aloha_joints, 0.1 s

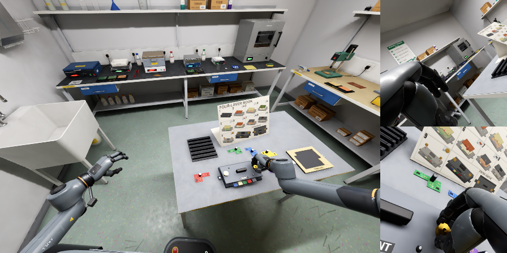R joints 34 78 -86 97 -1 -22 100, 514 -364 53, 0 0 -100, 100 -1 0, 17, tips 14 30 123, 25 61 124, 6 65 124, -13 42 57. L joints -35 42 2 102 -33 29 65, 437 362 171, 58 -27 -77, -69 32 -64, 46, tips 17 -15 123, 26 -78 125, 6 -78 125, -13 -40 67. Torso joints 844. Base. Head 3 45. Camera 131 5 751, 71 3 -70, 5 -100 0
[-0.603, 0.726, 0.027, 1.780, -0.576, 0.499, 1.140, 0.48, 0.017, -0.015, 0.123, 0.026, -0.078, 0.125, 0.006, -0.078, 0.125, -0.013, -0.040, 0.067, 0.602, 1.365, -1.509, 1.687, -0.017, -0.385, 1.745, 0.18, 0.014, 0.030, 0.123, 0.025, 0.061, 0.124, 0.006, 0.065, 0.124, -0.013, 0.042, 0.057, 0.844, 0.000, 0.000, 0.000, 0.047, 0.779]

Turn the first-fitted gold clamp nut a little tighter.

[-0.604, 0.726, 0.026, 1.782, -0.577, 0.497, 1.140, 0.48, 0.017, -0.015, 0.123, 0.026, -0.078, 0.125, 0.006, -0.078, 0.125, -0.013, -0.041, 0.066, 0.596, 1.357, -1.500, 1.711, 0.018, -0.480, 1.782, 0.02, 0.024, 0.060, 0.110, 0.023, 0.045, 0.118, 0.006, 0.051, 0.118, -0.013, 0.043, 0.057, 0.844, 0.000, 0.000, 0.000, 0.045, 0.779]
